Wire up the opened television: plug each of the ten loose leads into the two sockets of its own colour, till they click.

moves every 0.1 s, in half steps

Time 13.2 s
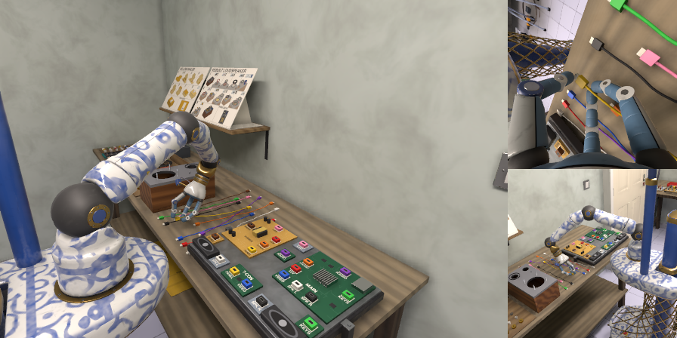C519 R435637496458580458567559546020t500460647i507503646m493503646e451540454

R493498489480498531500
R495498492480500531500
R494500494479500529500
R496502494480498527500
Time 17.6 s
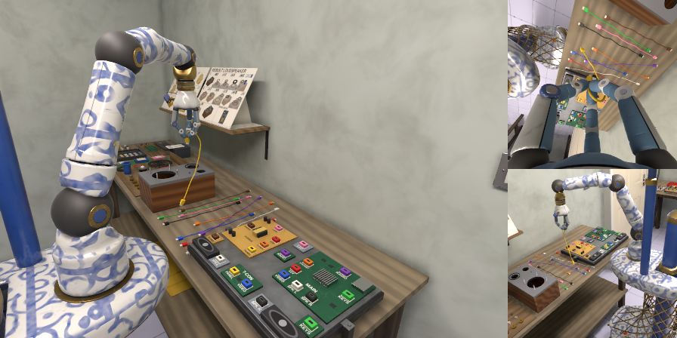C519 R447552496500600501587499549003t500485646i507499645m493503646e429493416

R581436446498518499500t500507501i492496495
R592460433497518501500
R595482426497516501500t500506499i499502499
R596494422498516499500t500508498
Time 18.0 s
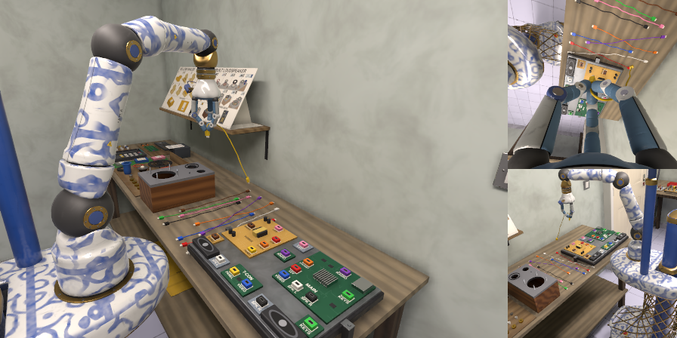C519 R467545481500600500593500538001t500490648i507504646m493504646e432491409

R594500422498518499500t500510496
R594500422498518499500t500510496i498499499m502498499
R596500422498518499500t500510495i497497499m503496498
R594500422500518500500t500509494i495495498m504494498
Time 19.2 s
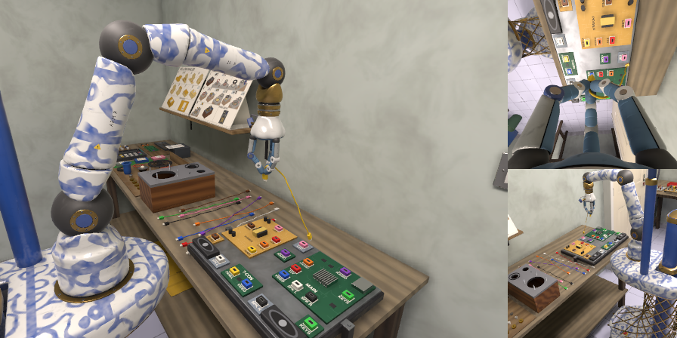C519 R510568436500600499600500502001t500488647i507501646m494500645e441491399

R445588440500502500500
R441580434
R439578433
R445580440
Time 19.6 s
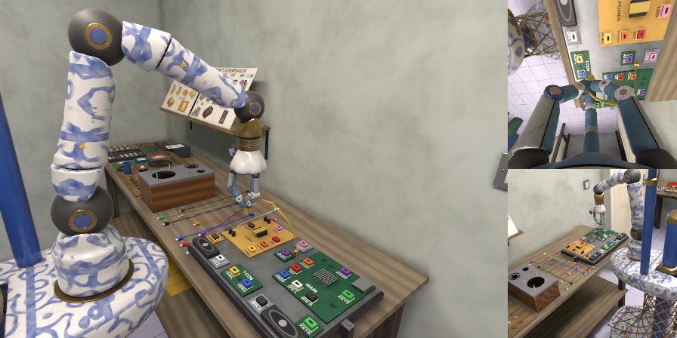C519 R497586422500600500600500502001t500488647i507501646m494500645e432488392

R455582449
R469582463
R481578476
R488570487
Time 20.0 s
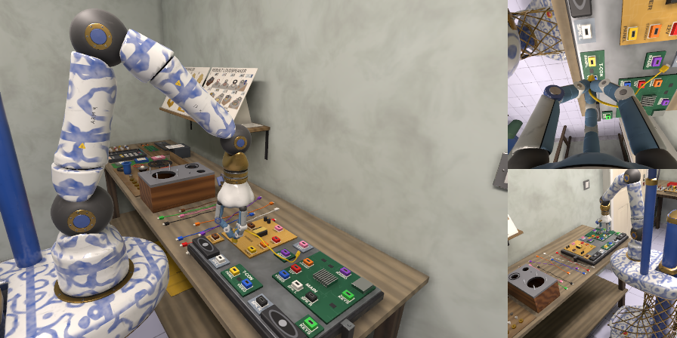C519 R491604415500600500600500502001t500488647i507501646m494500645e433488392

R494560494
R497550497
R499540497
R500524500
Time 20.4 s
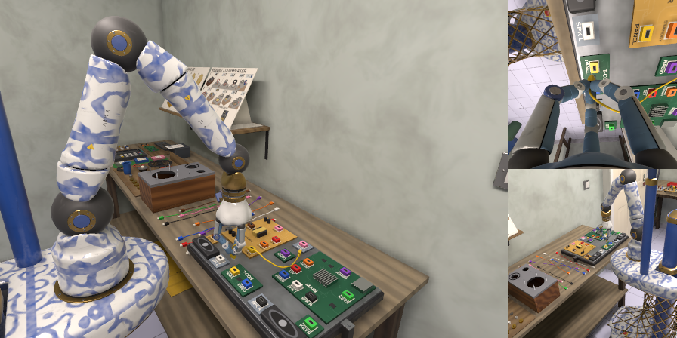C519 R490614414500600499600500502001t500488647i507501646m494500645e440490395

R500510500
hold
hold
R506506502499498508500t500506500i498503500m501504500e524508498
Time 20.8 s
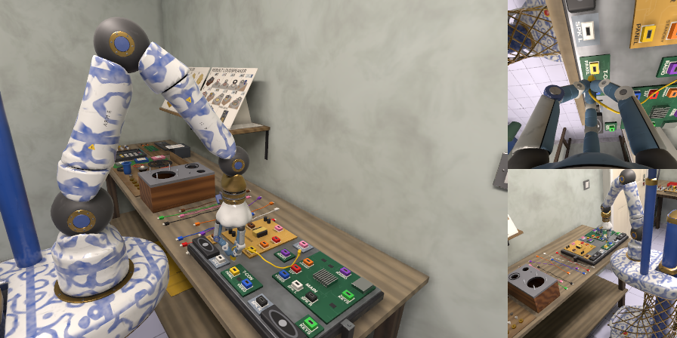C519 R490615414499600499600501502001t500488647i507501646m494500645e441490395

R511514506499496521500t500510499i497506499m502506500
R516520508497494531500t500513498i495507498m503508499
R516522510497492537500t500513497i494505497m504505498
R512520507497492531500t500509496i492500496m505500498
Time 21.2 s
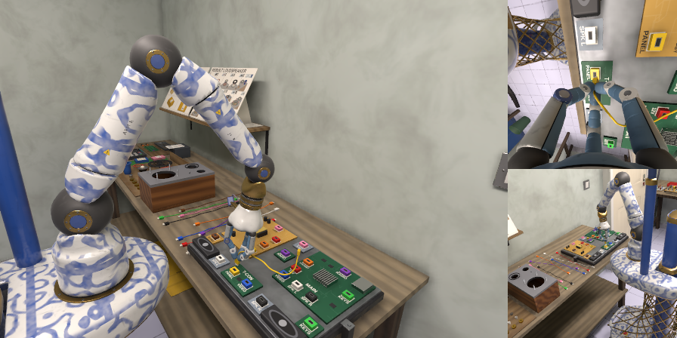C519 R493619416476597496597525506002t500497648i507510646m494510646e455497398

R510518502499496519500t500504495i491493495m506494497
R504514499
R501510498
R501506498
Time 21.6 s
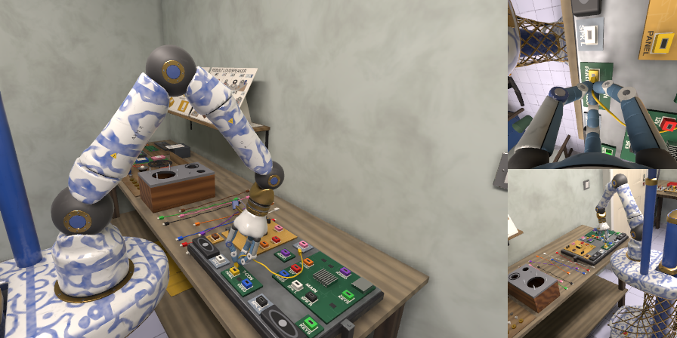C519 R494622416470595496595530507001t500493647i507506646m494506646e461501399

hold
hold
hold
R498498499500498500500
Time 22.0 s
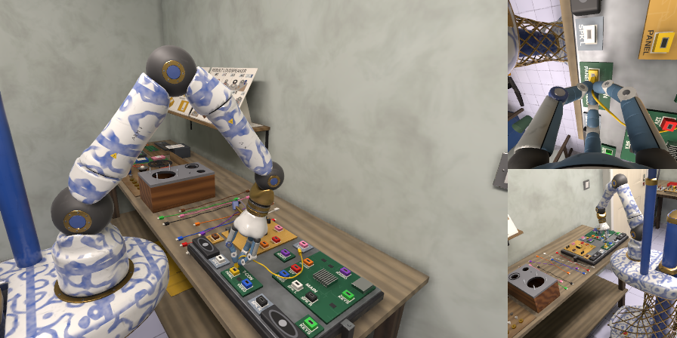C519 R494622415470595496595530507001t500492647i507506646m494506646e462501399

hold
R500500500
hold
hold
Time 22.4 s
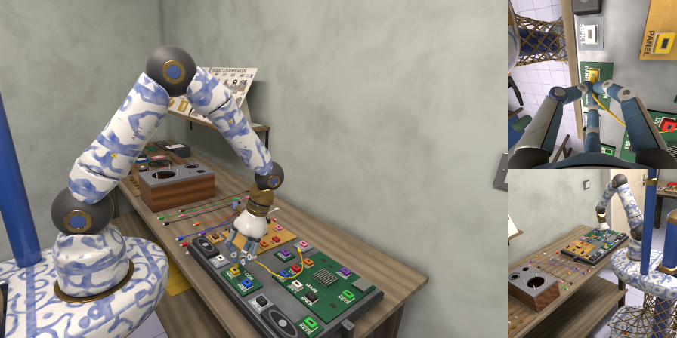C519 R494622415470595496595530508001t500492647i507506646m494506646e461501399

hold
hold
hold
R494498498
R490496498
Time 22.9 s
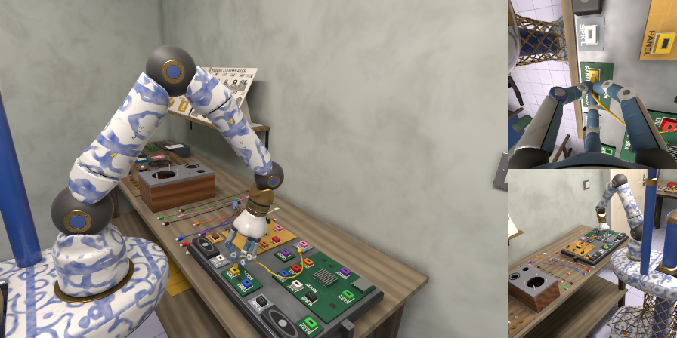C519 R493622415470595496595530508001t500493647i507506646m494506646e461501399

hold
R498502499
R501504498
R501504498
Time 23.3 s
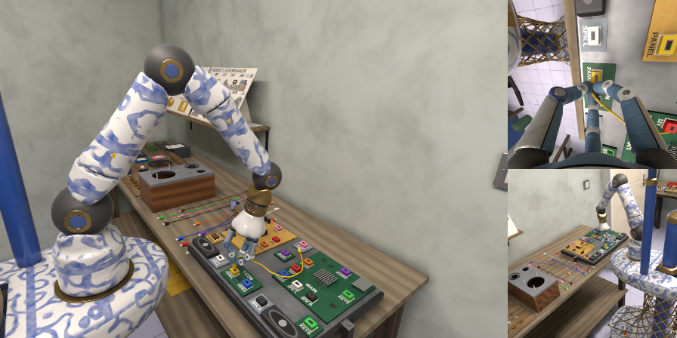C519 R492622415470595496595530508001t500493647i507506646m494506646e461501399

hold
R500502500
R500502500
R501502498500504500500
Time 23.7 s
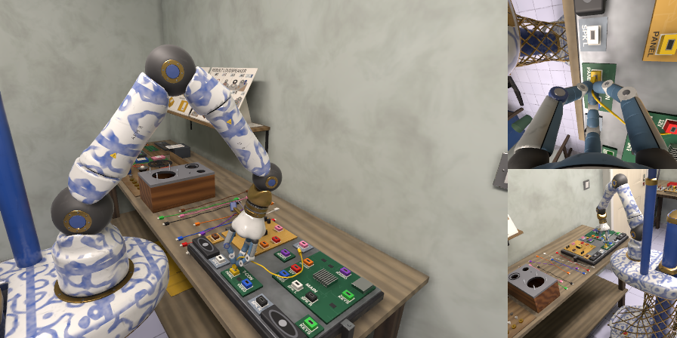C519 R492623415470595496595530508001t500493647i507506646m494506646e461501399

R502500494500516500500
R503500492500528500500
R503500492500532500500t500499500i497496500m501497500
R501500496500532500500i496494499
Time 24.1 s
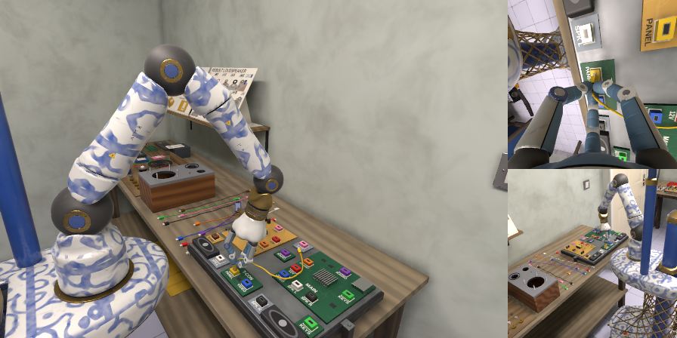C519 R493623414470595501595530491001t500492647i507505646m494505646e461501398

R499500497500528500500i494493498m501498500
R499500497501520498500t500502498i493493497
R495502502497508490500t500505496i492494495
R491502507492500482500t500507496i490496494
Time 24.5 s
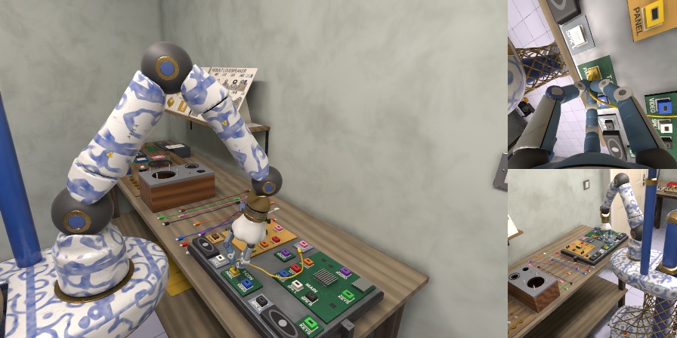C519 R493623414474596505593527477001t500488648i507501647m493503646e459499397

R488502510489496477500t500510496i490499494
R490500509490496475500t500508497i490501494
R490502509492496476500t500510497i490502494
R490504509491496478500t500511496i489501493m502498498
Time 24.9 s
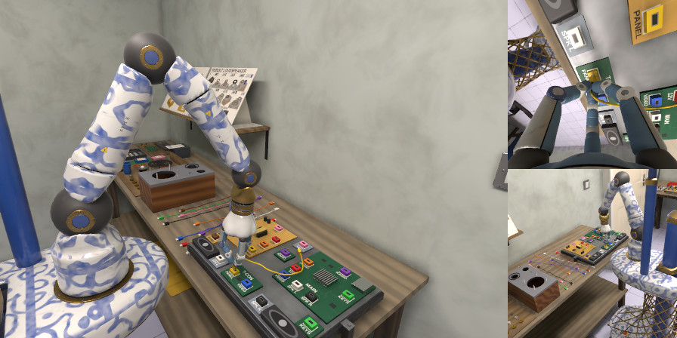C519 R491623415491600497597508478001t500491647i507505646m493505647e451495400

R495506507492496487500t500511497i495499498m504496497
R501506504498498495500t500509497i497497500m505494496
Rt500506497i498496500m507491494
Rt500504497m509489492
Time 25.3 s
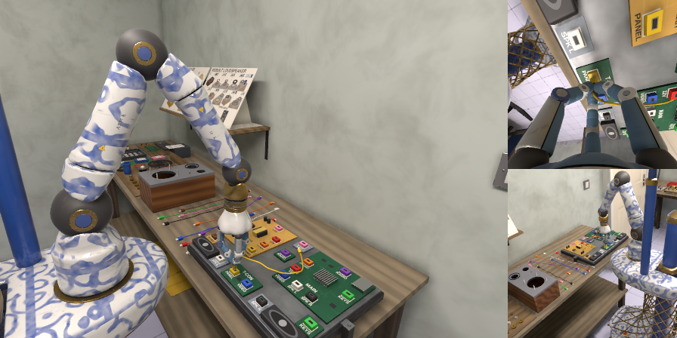C519 R490622416497600495598502479001t500494647i507507646m492505647e447494401

Rt500502496m512488490
R503506499500508500500t500502495i498497499m514488489
R501506498500514500500t500502495i498497499m516490489
R500504500500510500500
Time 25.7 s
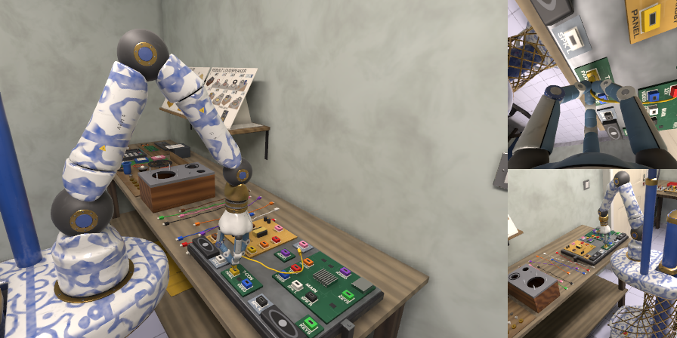C519 R490623416497600495596502474001t500489646i507503645m492500645e448494401

Rt500504501i497501500m504505500
Rt500509502i495502501m505508501
Rt500510501i494502501m507511501
Rt500510500i494499499m505505499
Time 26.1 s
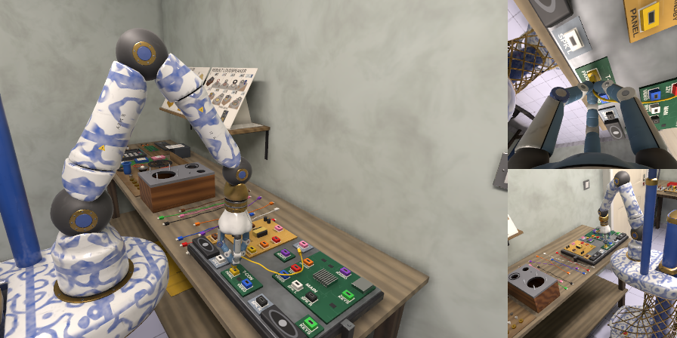C519 R490622416497600495596502472001t500494648i507507648m493506648e447494401

Rt500507499i497496498m503499498
R502508501t500503498m501494498
Rt500495498i498493497
Rt500491498m501493498
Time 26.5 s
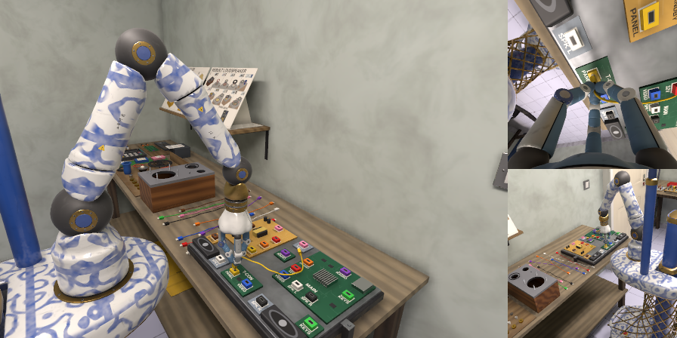C519 R490622416497600495596502472001t500495648i507508648m493508647e447494401

Rt500491498
Rt500492497
Rt500496498i496498498
Rt500502500i495498498m503500498
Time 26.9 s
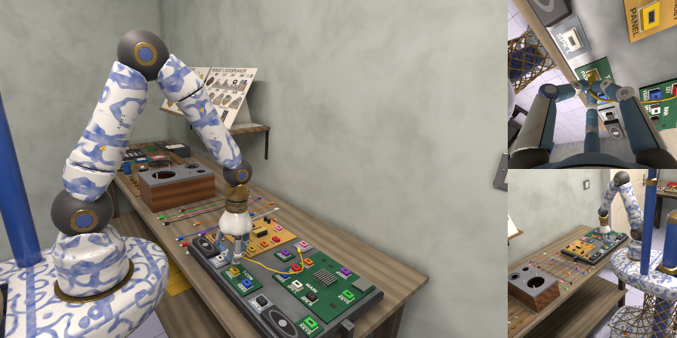C519 R490623416497600495596502472003t500485644i506503646m493503646e448494402

R500502500500504500500t500506502m504500498
R499502502500510500500t500506502i494499498m506500497
R499502502500510500500t500506502m509499496
R500504500t500507501m510497495
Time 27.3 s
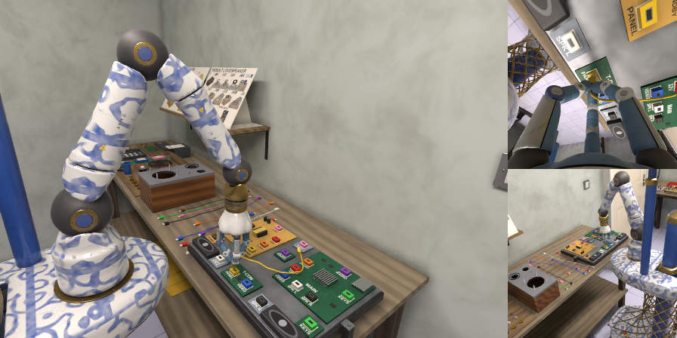C519 R490622416497600495594502467001t500491647i505504646m493506647e447494402

hold
R502510501t500500499i500497498m503494497
Rt500498498i500496498m501495498
Rt500496498i500496499m501496499
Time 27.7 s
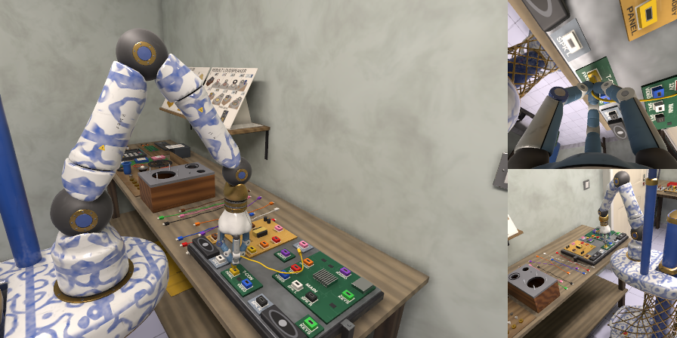C519 R490622416496600495594502467000t500492646i506505646m494506646e447494402

Rt500497498m502495499
Rm503494499
Rt500501501i498498499m504493498
R499500502501494504500t500503502m505492498
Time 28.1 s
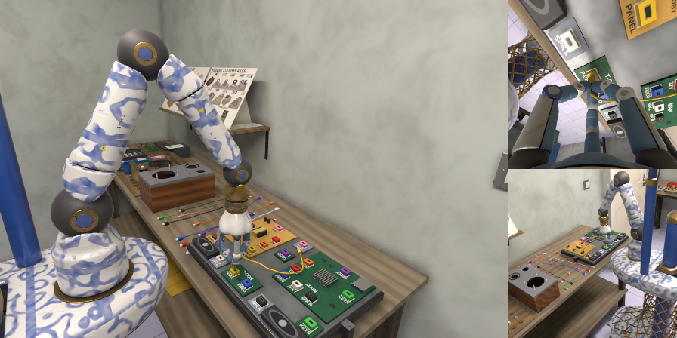C519 R490623416497600495594501466001t500489645i506504646m493504646e448494402

R499492502500484511500i499499499m506492497
R502490501503472520500
R507490498506458530500i499500499m505495496
R511494498510454531500m502498497
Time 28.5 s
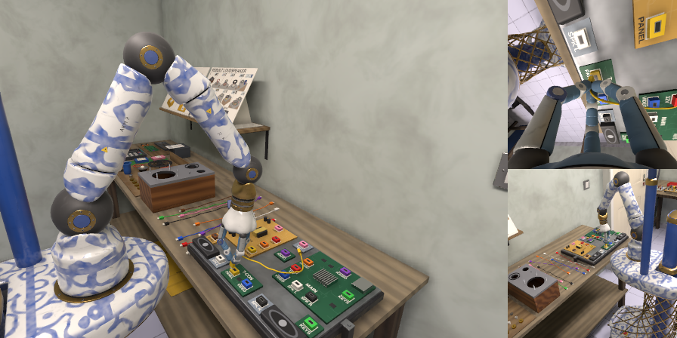C519 R490621416487599495598512482001t500490647i507503646m494503647e452496400

R515498499511460528500m502499498
R511498498508474518500m502499498
R505500498504490508500
Rm502498498
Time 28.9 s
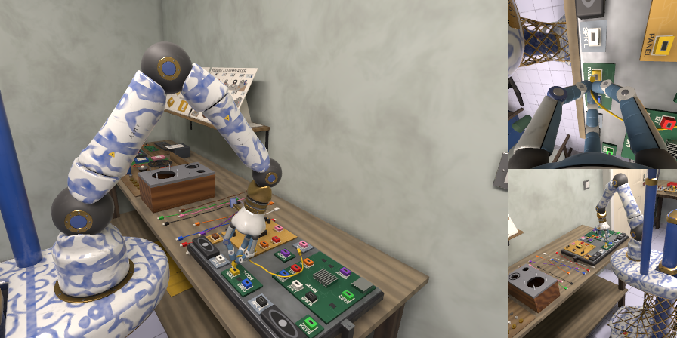C519 R492620415471595496595530508001t500491647i507504646m493505647e459500399

hold
hold
R499500497506502496500
R496502494519506488500
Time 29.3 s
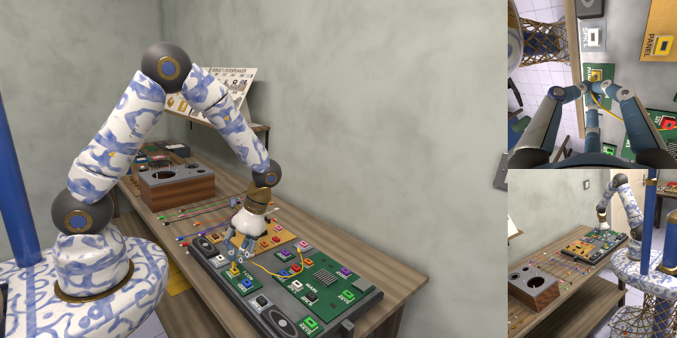C519 R492620416471596497595529508001t500491647i507504646m492505647e459499398

R495502492528510482500
R495500490528510482500i499499500
R498500493517506487500
R499500496506504494500
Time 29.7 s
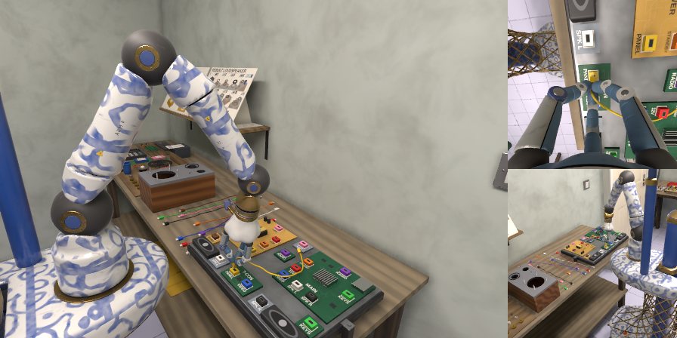C519 R492621414484597517599516506001t500491647i506504646m492505647e454495391

R500500500503502499500
hold
hold
hold
R500502500
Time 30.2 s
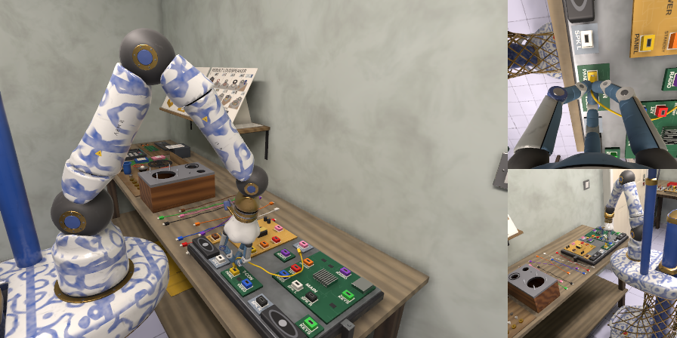C519 R492621414484597518599515505001t500491647i506504646m492505647e454495390

hold
R503504499
hold
R501504498
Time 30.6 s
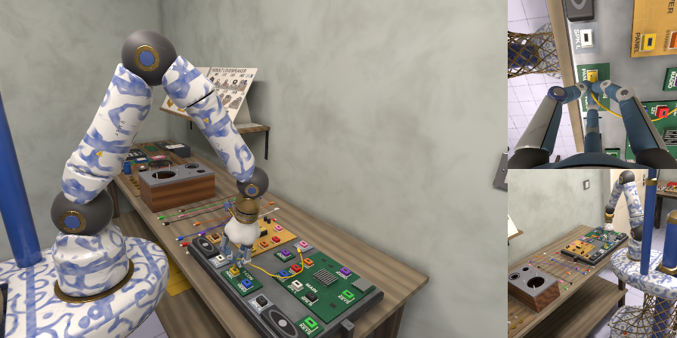C519 R492622414484597518599515505001t500491647i506504646m492505647e454496390

hold
R500502500
R500504500
hold
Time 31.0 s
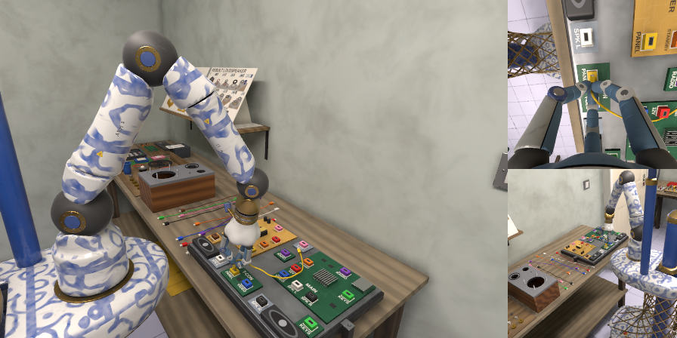C519 R492622414484597518599515505001t500491647i506504646m492505647e455496390

R500502500500496500500i499499499
R503502499500484500500i498499499
R506502496500472500500i497499499
R505502498500476500500i497498498
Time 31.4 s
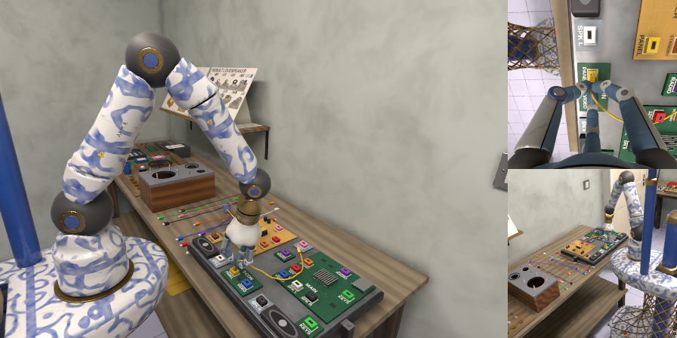C519 R493622414482597516597515517001t500491647i506504646m492505647e456497390

R502500501498486499500i496498498
R496500505492496493500i496497498
R493502508486502486500i495497498
R490502511485504484500
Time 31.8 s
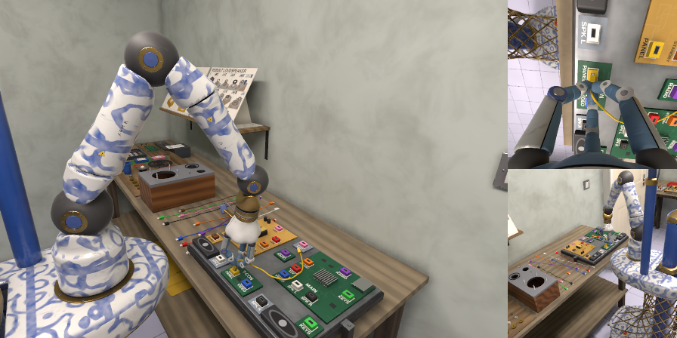C519 R492622414487599510597511521000t500491647i506503646m492505647e454496393

R490502511483504483500i495497497
R490504511483504483500
R491504512484504486500
R495504507491502490500
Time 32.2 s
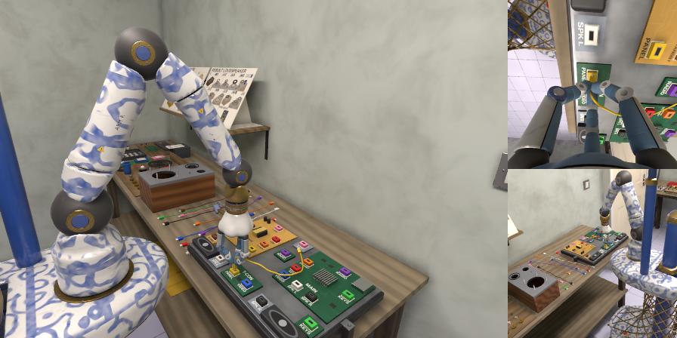C519 R491622416499600498598501517000t500491647i505503645m492504647e448493399

hold
Rt500503499
Rt500504498i496497498
Rt500505498
